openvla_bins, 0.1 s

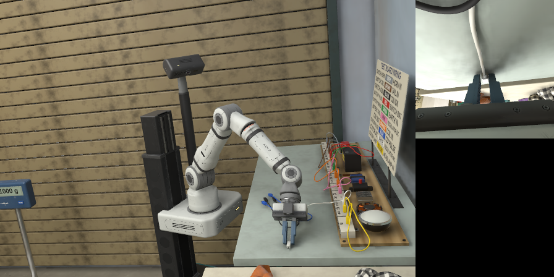R 263 331 1402, -13 88 -46, 94 -3 -33, 14. Base. Camera 1534, -12 -96 -25

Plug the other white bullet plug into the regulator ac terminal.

128 128 128 128 128 128 0 128 128 128
